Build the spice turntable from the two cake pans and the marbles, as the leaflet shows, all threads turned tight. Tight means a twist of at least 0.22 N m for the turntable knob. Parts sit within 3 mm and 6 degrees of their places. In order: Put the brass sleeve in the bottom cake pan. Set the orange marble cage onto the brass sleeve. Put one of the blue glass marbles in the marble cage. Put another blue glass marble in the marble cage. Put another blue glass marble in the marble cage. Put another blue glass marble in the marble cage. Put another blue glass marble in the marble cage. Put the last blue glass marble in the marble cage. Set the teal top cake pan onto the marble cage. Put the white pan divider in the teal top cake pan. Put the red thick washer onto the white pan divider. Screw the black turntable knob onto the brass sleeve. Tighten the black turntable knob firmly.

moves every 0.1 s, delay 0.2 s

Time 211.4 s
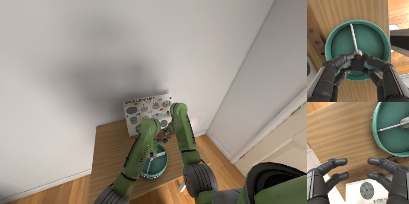C538 R536658355500600500400500497042t519471630i518529631m482529631r482471631e543616281 L497659327500600500506500400017t519516646i518484647m482484647r482516647e464621262

L500498499501553500500t499485493i500523489m500524488r500476488
L500498499500553500500i500521490m500522489r500477489
L500498499500553500500t499487494i500520491m500521490r500478490
L500498499500553500500i500519491r500479490
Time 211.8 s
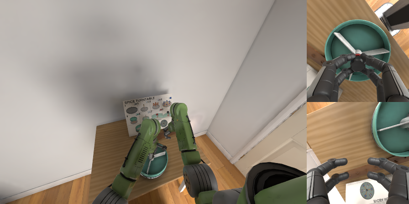C538 R536658355500600500400500497042t519471630i518529631m482529631r482471631e543616281 L497660327500600500438500421010t519513645i518487645m482487645r482513645e464617261

L500498499500553500500m500520490
L499498499500552500500m500520491r500480491
L499498499500552499500t499488495i500518492m500519491
L499498499500553499500e499497500
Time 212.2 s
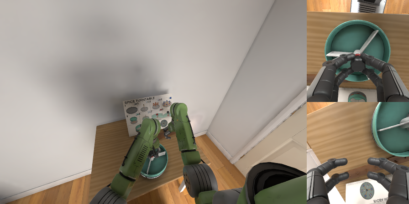C538 R536658355500600500400500497042t519471630i518529631m482529631r482471631e543616281 L497660327500600500403500477010t519513645i518486645m482487645r482513645e464615260

L499498499501553500500e500500500
L500498499501553500500i500517492m500519491r500481491e501501501
L500499499500553500500t499489495m500518492r500482492e501500501
L499498499500553500500i501516493e500500501
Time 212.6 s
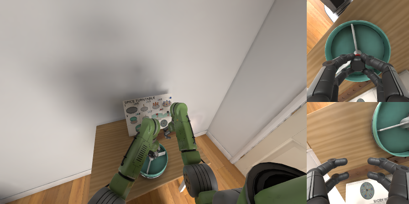C538 R536658355500600500400500498042t519471630i518529631m482529631r482471631e543616281 L497659327500600500414500551011t519513645i518486645m482487645r482513645e463613260

L499498499500553500500m501517492r501483492e500500501
L499499499500553500500i501516493
L499499499500553500500
L499499499500553500500
